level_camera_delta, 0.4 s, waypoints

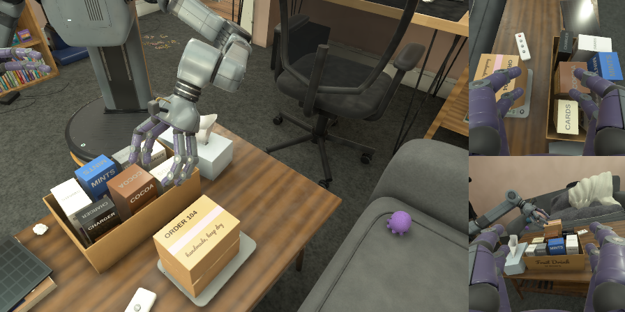R -552 411 683, 86 7 -51, -51 22 -83, 151, tips 22 -87 176, 22 87 176, -22 87 176, -22 -87 176. L -173 521 494, -39 78 -50, -78 1 63, 95, tips 22 58 176, 22 -56 176, -22 -56 176, -22 55 176. Camera 755, 1 70 72, 100 -2 0

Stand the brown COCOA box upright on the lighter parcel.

R500500500500500500500 L439513540499500503496t500500500i500502500m500503500r500498500
